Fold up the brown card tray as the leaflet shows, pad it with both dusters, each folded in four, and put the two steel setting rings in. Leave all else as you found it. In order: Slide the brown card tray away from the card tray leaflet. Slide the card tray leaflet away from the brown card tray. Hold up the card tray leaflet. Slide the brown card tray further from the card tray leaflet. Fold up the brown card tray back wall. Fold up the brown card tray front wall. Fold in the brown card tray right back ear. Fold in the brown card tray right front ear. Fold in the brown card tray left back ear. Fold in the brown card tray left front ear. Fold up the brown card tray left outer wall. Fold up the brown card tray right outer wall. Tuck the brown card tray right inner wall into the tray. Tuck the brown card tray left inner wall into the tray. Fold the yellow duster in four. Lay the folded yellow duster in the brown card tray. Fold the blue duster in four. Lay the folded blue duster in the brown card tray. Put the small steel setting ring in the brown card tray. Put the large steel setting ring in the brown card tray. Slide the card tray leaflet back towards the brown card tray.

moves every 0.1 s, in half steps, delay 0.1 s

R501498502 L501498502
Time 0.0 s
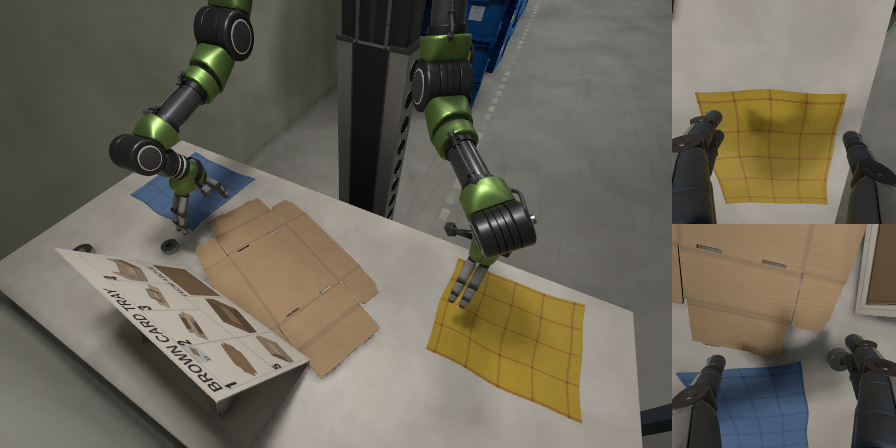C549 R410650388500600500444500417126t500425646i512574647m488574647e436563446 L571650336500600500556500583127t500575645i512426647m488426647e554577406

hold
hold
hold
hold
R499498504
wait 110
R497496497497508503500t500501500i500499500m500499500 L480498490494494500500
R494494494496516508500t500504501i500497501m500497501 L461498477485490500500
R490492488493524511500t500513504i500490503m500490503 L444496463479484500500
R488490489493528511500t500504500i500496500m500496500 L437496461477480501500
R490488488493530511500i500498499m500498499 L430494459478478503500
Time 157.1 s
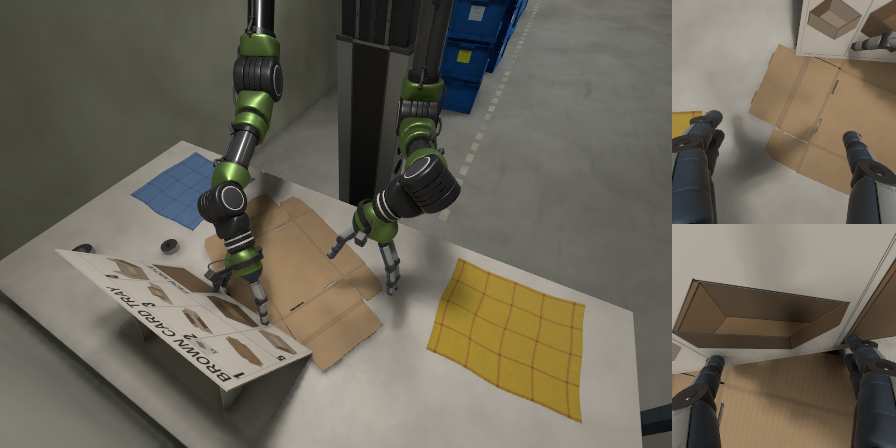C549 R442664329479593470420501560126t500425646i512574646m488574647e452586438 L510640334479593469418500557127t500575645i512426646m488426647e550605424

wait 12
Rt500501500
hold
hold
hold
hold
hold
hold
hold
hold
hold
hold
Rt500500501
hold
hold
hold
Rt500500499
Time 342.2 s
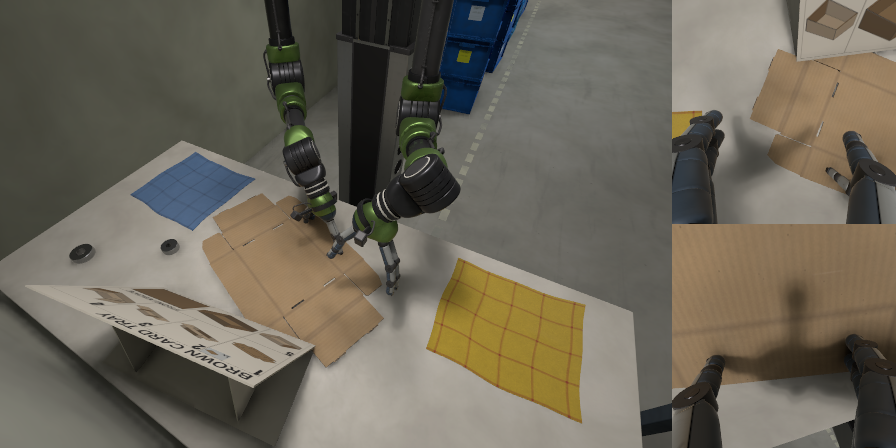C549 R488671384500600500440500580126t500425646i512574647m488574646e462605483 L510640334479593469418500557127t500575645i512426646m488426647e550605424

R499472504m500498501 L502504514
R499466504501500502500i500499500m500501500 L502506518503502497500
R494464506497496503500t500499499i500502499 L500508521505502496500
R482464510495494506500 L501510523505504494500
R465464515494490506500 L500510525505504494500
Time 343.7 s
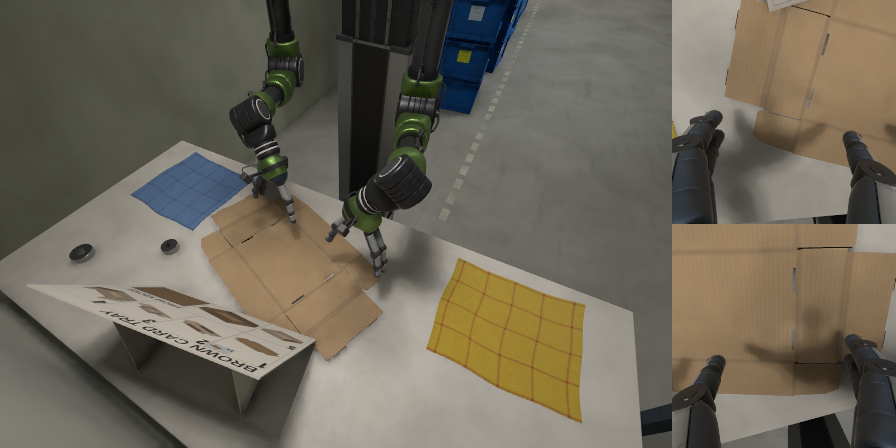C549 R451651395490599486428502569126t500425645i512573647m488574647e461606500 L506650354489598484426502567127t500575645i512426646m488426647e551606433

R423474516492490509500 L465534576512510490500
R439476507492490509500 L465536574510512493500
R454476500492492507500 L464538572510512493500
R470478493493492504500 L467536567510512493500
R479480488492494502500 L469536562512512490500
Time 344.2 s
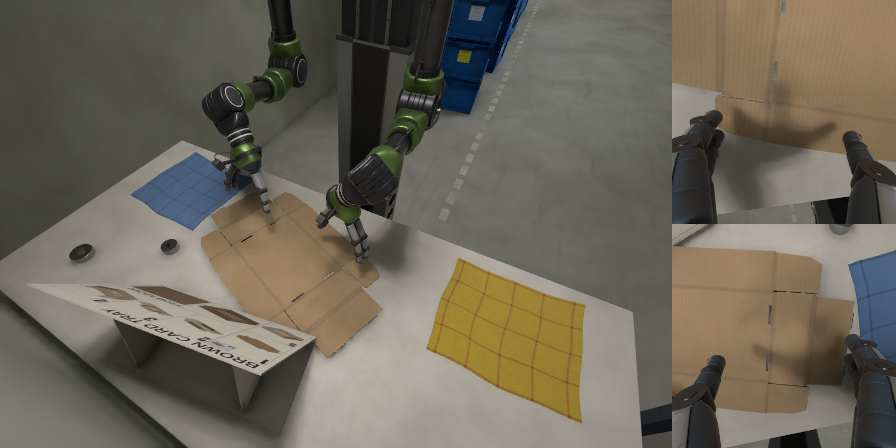C549 R437645397486597479423503564126t500425645i512573647m488574647e461606499 L498658369495600492432502573127t500575645i512426646m488426647e554606437

R487482485492494501500 L473534553512512490500
R489482485492494501500 L475532541510510493500
R491482484490494501500 L481530531507506496500
R493484483489496499500 L485530526
R495484483489496499500 L489528518
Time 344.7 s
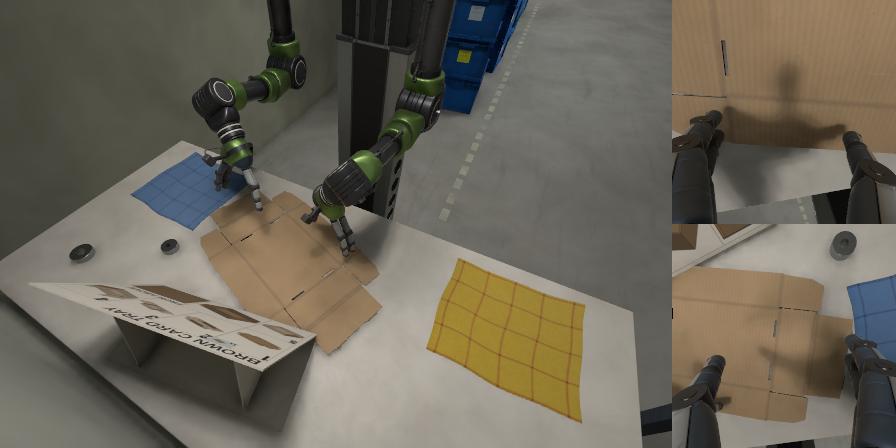C549 R434642393486595473420506560126t500425645i512573647m488574647e461606497 L493665379500600499437501578127t500575645i512426646m488426647e553606436

R497486484491494499500 L492526515
R500486481491494499500 L496524508
R502488480491494499500 L499522504
R505488477491494499500 L501520502
R508490479492494501500 L501516502
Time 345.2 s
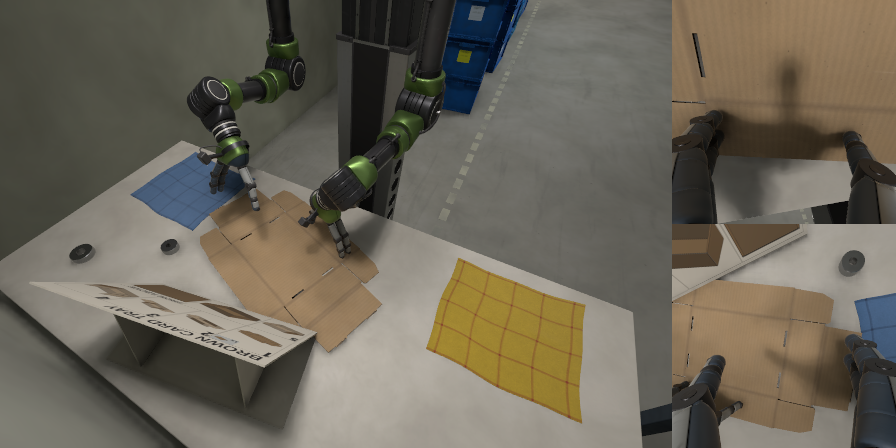C549 R433638388489593465418511556126t500425645i512573647m488574647e460606495 L491671382501600500437500578127t500575645i512426646m488426647e554606436

R508492485494496500500 L501514502
hold
Li500501501m500502501
Lt500498501m500503501
Li500502501m500504501
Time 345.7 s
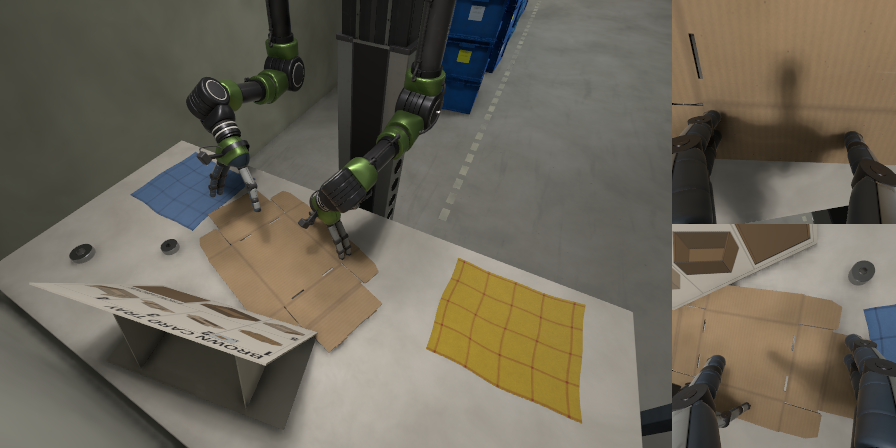C549 R434637386490592462416513553126t500425645i512573647m488574647e459606494 L491671381500600500437500578127t500576645i512424646m488423646e553606436

Li500503501m500505501
hold
L505512503i500504502m500505502
L509512503499504498500t500497501
L516512503500508500500i500504502
L520512504502510499500m500504502
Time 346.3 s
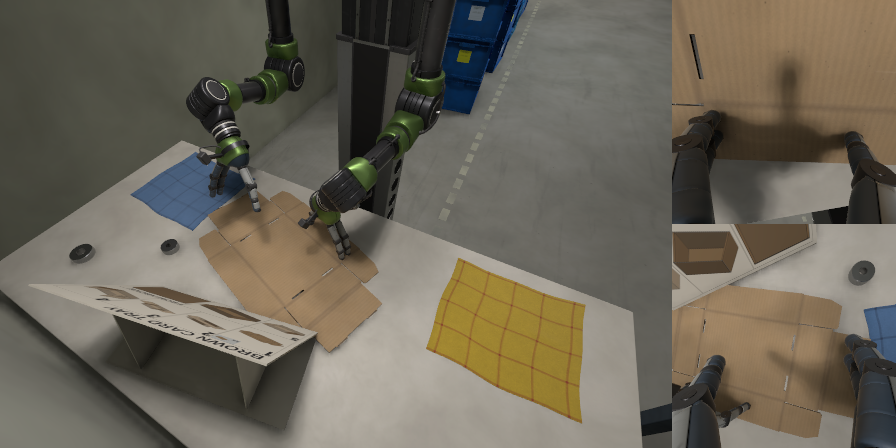C549 R434637386490592462417513553126t500425645i512573647m488574647e459606494 L491671381500600499437501578127t500577645i512425646m488426646e553606436

L522512504502510499500t500495502
L524512503502510499500i500503501
L524512503502510499500t500494503
L524512503502510499500
L524512503504510499500
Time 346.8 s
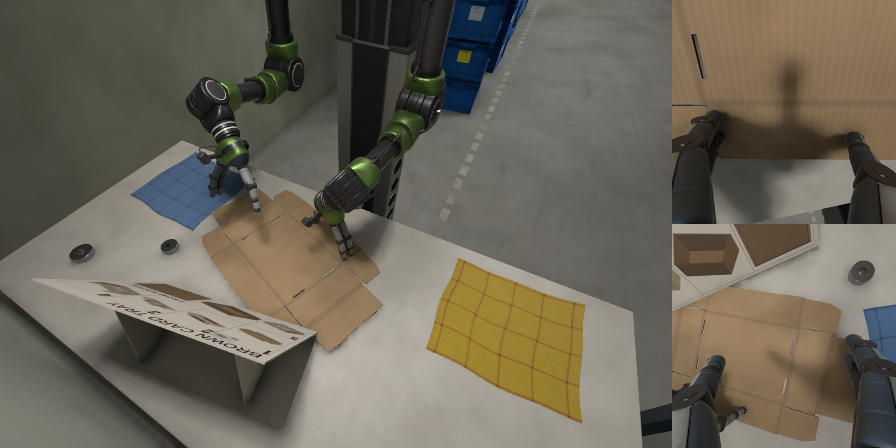C549 R434637386490592462417513553126t500425645i512573647m488574647e459606494 L494671381500600499443501582127t500577644i512427647m488427647e554606437

L524512503502510499500t500493503
L524512503502510499500t500493503
L524514503502510499500t500493503
L524514503502510499500t500493503i500501501m500502501
L524514503501508497500t500493503
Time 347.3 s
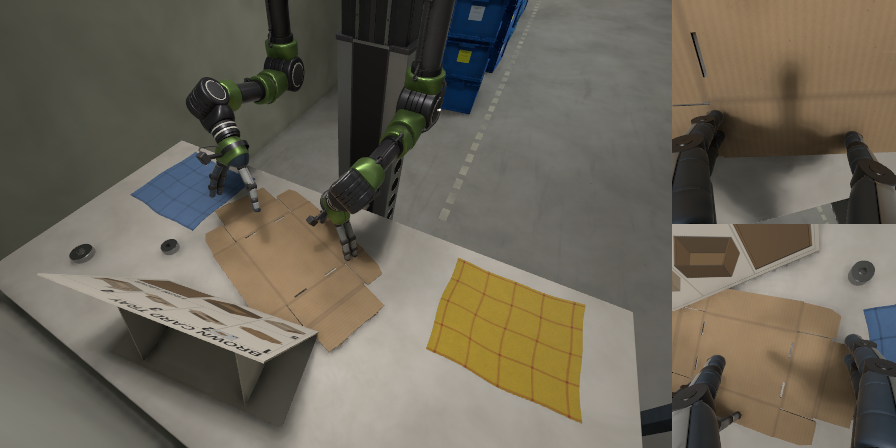C549 R434637386490592462417513553126t500425645i512573647m488574647e459606494 L498671381500600499449501586127t500576645i512427647m488427647e554606438

L525514500501508497500
L525514500501508497500m500501501
L523514501502510499500t500493503m500501501
L523514501502510499500t500492503i500501500
L523514501501510497500
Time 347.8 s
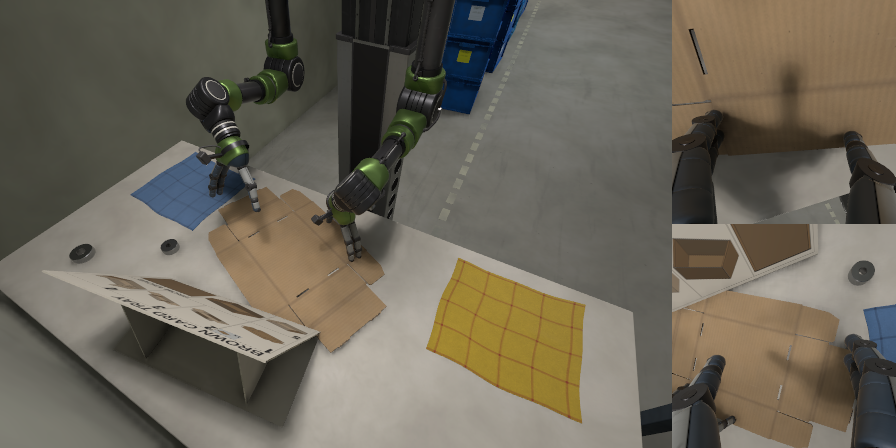C549 R434637386490592462417513553126t500425645i512573647m488574647e459606494 L502671381499600499454500589127t500576646i512426647m488426647e555606439

L525514498501510497500t500493502i500502500
L523514499501510497500
L523512499501510497500
L523512499500508500500m500503501
L523512499500508500500
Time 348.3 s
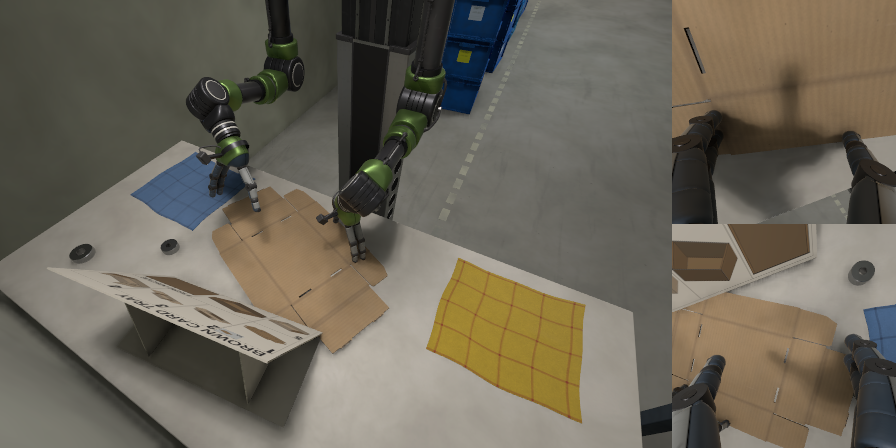C549 R434637386490592462417513553126t500425645i512573647m488574647e459606494 L505671380500600500461500592127t500574646i512426646m488425647e554606439

L521512500500508500500t500495502
L515512501m500503501
L511514503501504497500
Lt500496502
Lm500503501
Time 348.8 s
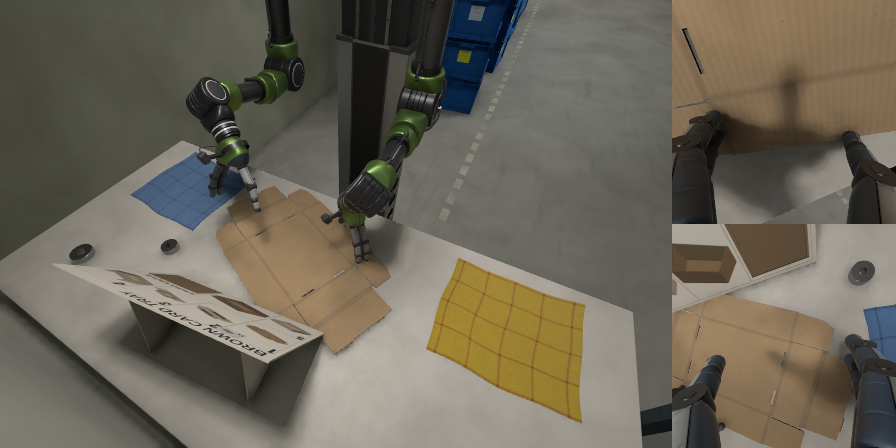C549 R434637386490592462417513553126t500425645i512573647m488574647e459606494 L508671380500600500464500593127t500574646i512426646m488426647e554606439

hold
Lt500497502i500502502m500504501
hold
R502504493 L503510503t500497501
R499518465501500497500 L503500503498498501500
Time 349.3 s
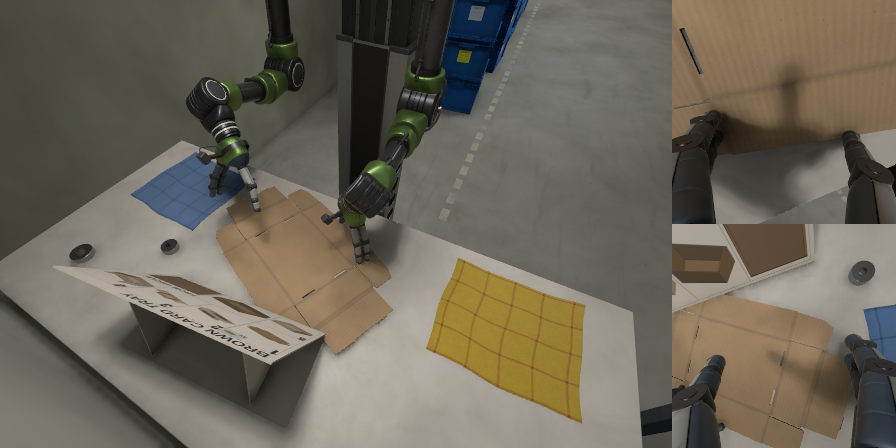C549 R434637386490592462417513553126t500425645i512573647m488574647e459606494 L508671380500600500465500594127t500574646i512425647m488426646e554606439

R498532434503502497500 L503488503496496501500t500497501
R496540415503502495500 L503478503497496503500t500498501
R496542413503502495500 L503472501495494504500t500499500i500501500m500499500
R497542419503500495500 L503472503495494504500t500502499i500499499
R497540425503500495500 L503476503495494504500t500503499m500498500
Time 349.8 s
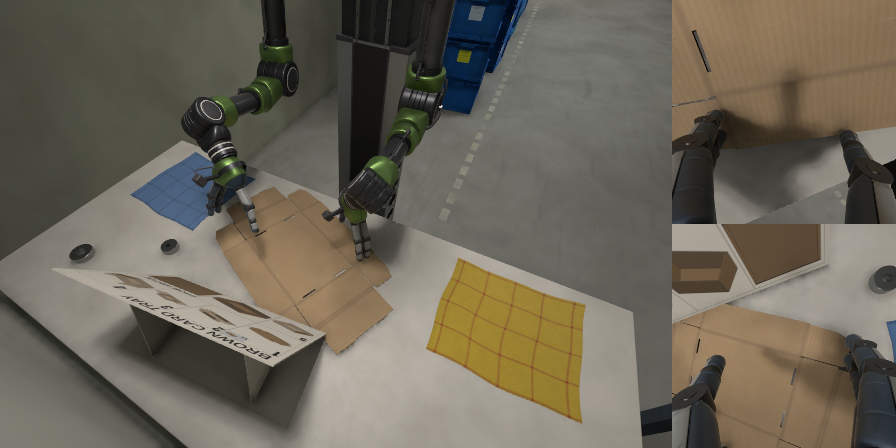C549 R434645371493593464417514555126t500425645i512573647m488574647e454604479 L508668380498600498462502592127t500572647i512428648m488428647e556605442

R497538432503500495500 L503484501497496503500t500503499m500499500
R497536436503500495500 L503490501499496503500
R496536442503500495500 L506492498
R497534451503502495500 L508494498498496501500
R496532461503502495500 L511494494
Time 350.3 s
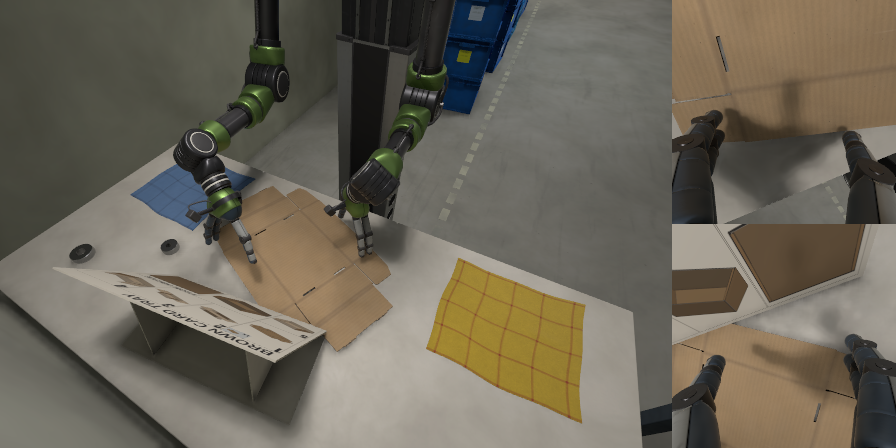C549 R433654356496594467418516555126t500425645i512573647m488574647e449600465 L509665380497600496459502591127t500575646i512426647m488426647e556605444

R499530469 L513494494496496501500
R500530479503500495500 L516494491
R500530487 L518496490497496503500
R498526494501500497500 L520498490497496503500
R499526498 L518500490
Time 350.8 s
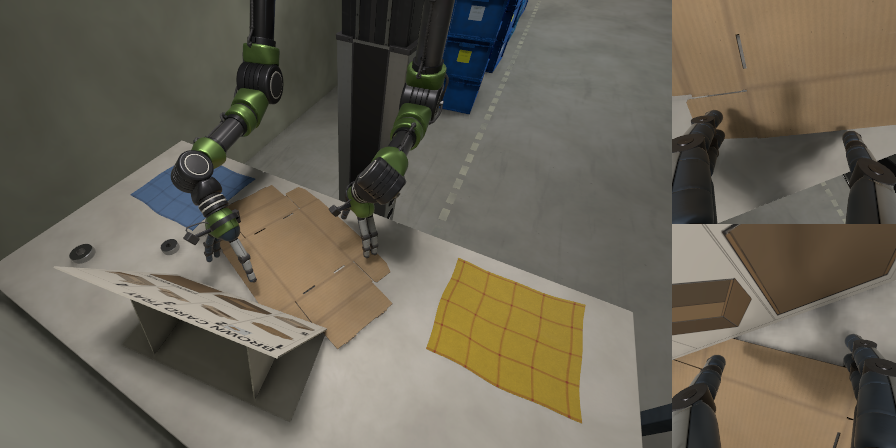C549 R433661350499595469419517556126t500425645i512573647m488574647e447597458 L512664378495600494456504590127t500575646i512426647m488426647e556605445

R500524500 L513500494498498501500
R501522502
hold
R499506503
hold
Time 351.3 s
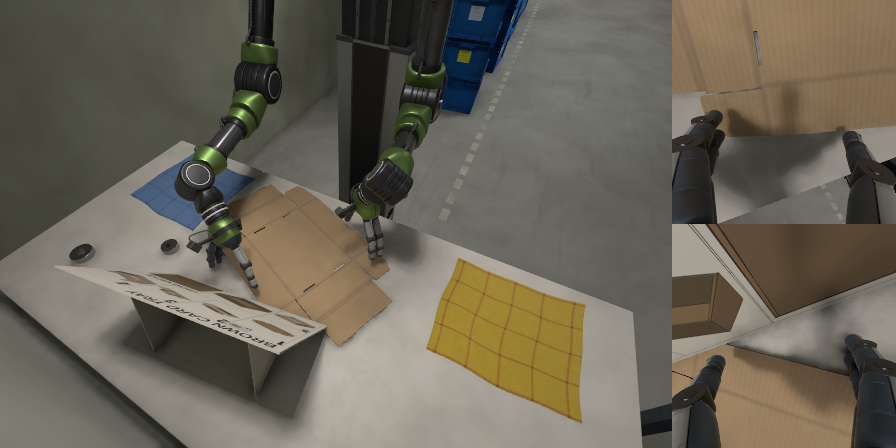C549 R433665350499595469419518556126t500425645i512573647m488574647e447597457 L514664376495600493455504589127t500575646i512426647m488426647e556605445

R501500504
hold
hold
R504498505500502500500
R506498506
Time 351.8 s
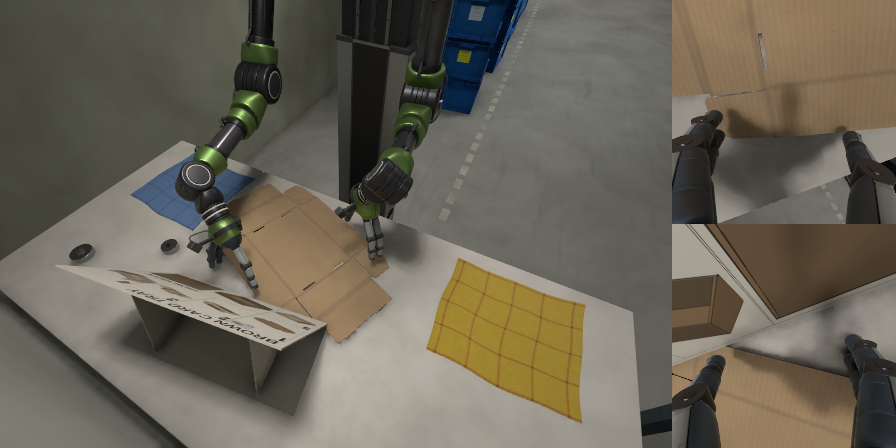C549 R433666350499595469419518556126t500425645i512573647m488574647e447597457 L514664376495600493455504589127t500575646i512426647m488426647e556605445

R512498511500504500500
R514498512
R517498514500504500500
R517498515500504500500
R520498517500504500500
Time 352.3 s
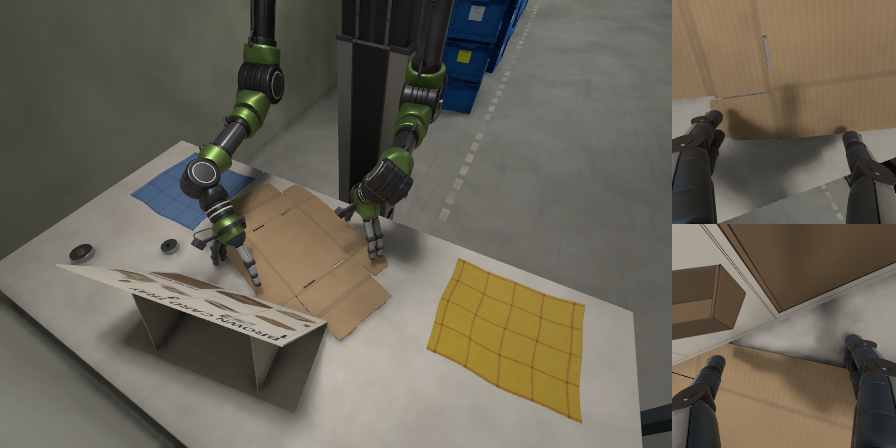C549 R436665352498595469421518558126t500425645i512573647m488574647e449599461 L514664376495600493455504589127t500575646i512426647m488426647e556605445

R520498517500506500500
R521500519500506500500
R522500518500506500500
R523500520500506500500
R525500519499506498500
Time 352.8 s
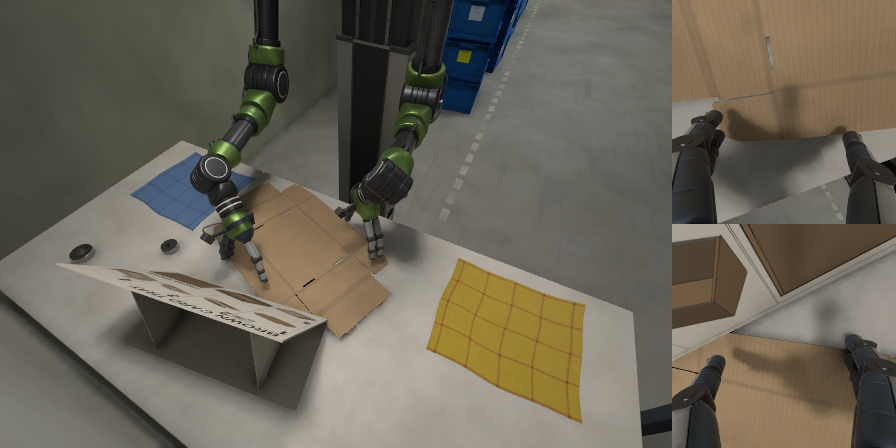C549 R439665355497595469423517561126t500425645i512573647m488574647e451600465 L514664376495600493455504589127t500575646i512426647m488426647e556605445

R523500520499506498500m500499500
R523500520499506498500
R523500520498506501500
R523500520498506501500
R523500520500506500500
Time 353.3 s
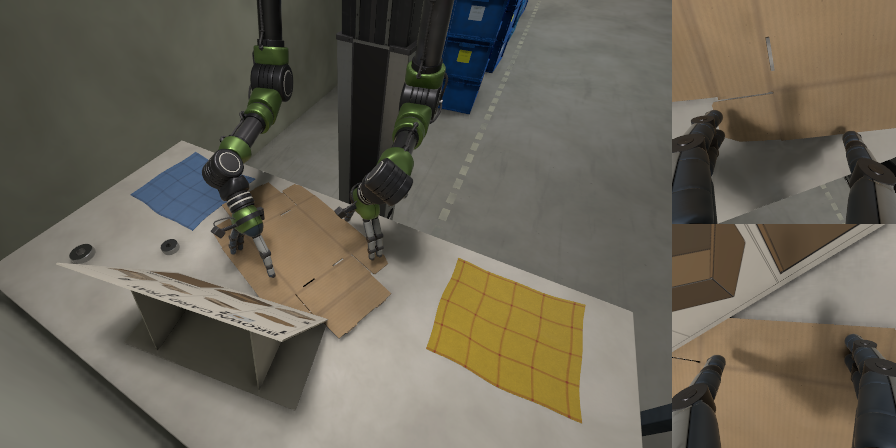C549 R445665359496595470426517565126t500425645i512573647m488575646e454603472 L514664376495600493455504589127t500575646i512426647m488426647e556605445

R523500520499506498500m500498501
R522500518499506498500
R520500517
R517502515500504500500
R517502515499504498500m500498501
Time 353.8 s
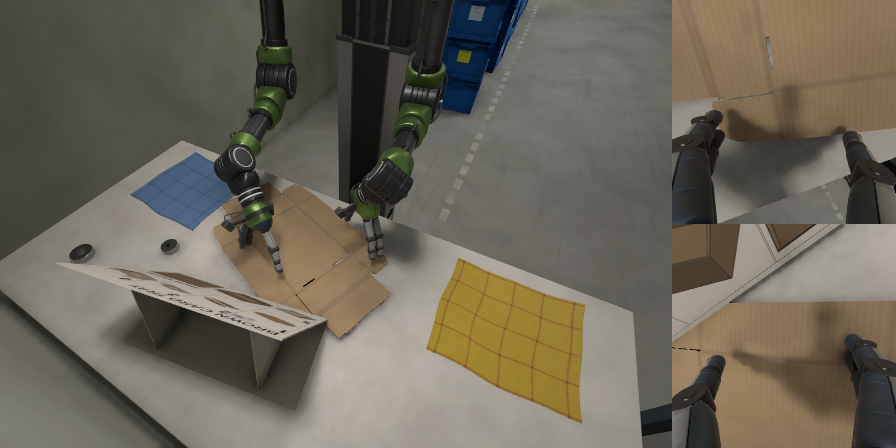C549 R449665363495595470428517568126t500425645i512573647m488575646e456604476 L514664376495600493455504589127t500575646i512426647m488426647e556605445

R517500514497504499500
R514500512497504499500
R509502510
Rm500497501
hold
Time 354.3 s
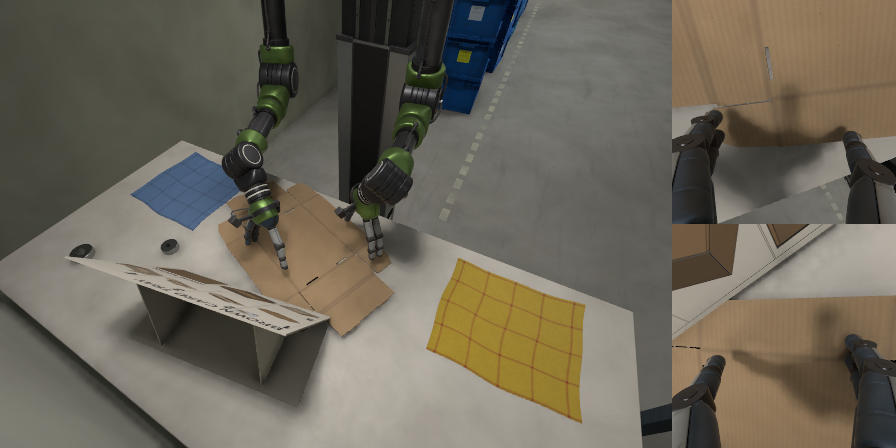C549 R452665365494595470430517569126t500425645i512573647m488574647e457604479 L514664376495600493455504589127t500575646i512426647m488426647e556605445

hold
R497490509500500500500
R493478517501498502500
R486462523499494503500
R483452526499492504500m500501500
R478446530500490506500m500502499
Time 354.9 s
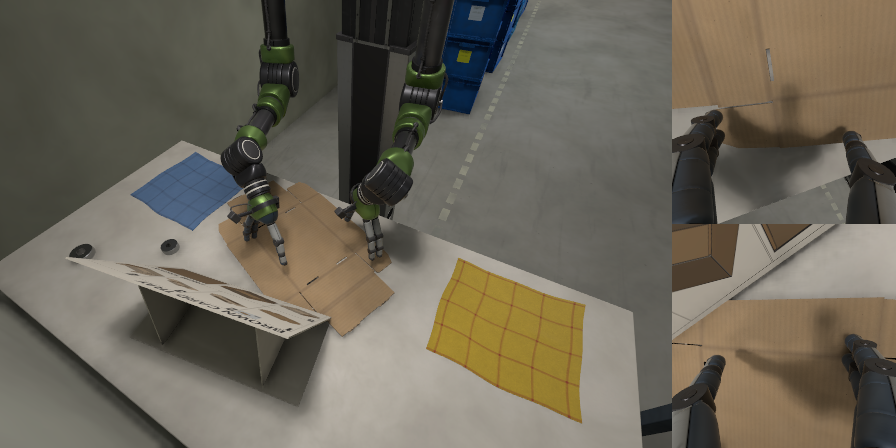C549 R451661368493595470428516568126t500425645i512573647m488572647e457605482 L514664376495600493455504589127t500575646i512426647m488426647e556605445

R478444530502490506500
R477442533502490506500
R477442533502490506500
R479444532502490506500
R480448529502490506500
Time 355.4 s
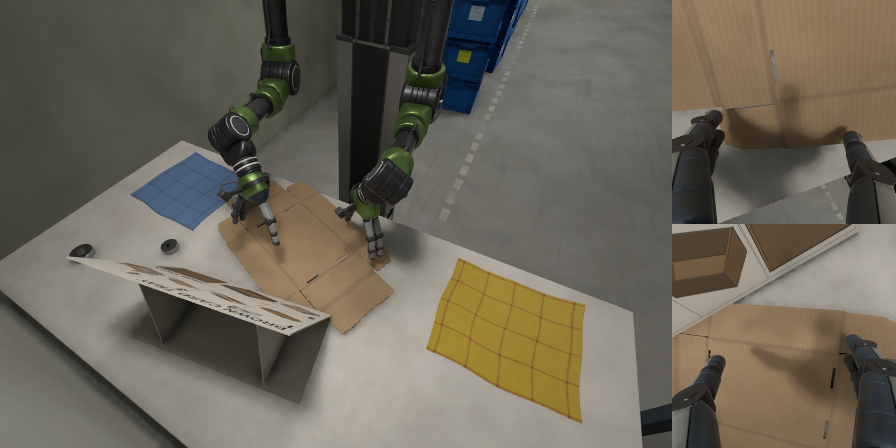C549 R445649374491595470422513562126t500425645i512573647m488574646e458605486 L514664376495600493455504589127t500575646i512426647m488426647e556605445

R483454526502492506500
R486462521502494506500
R490476516501496504500
R496486508
hold
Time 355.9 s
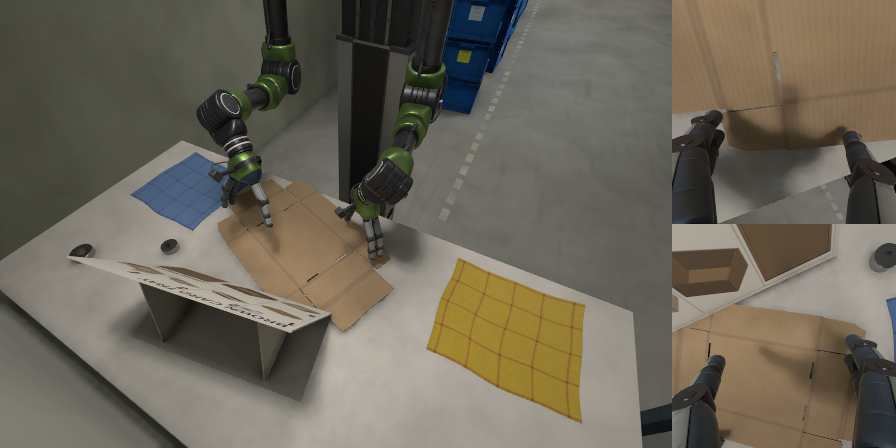C549 R442641379489595470419509558126t500425645i512573647m488574646e458606487 L514664376495600493455504589127t500575646i512426647m488426647e556605445

hold
hold
R501500502
L499498503
L489500518500496500500
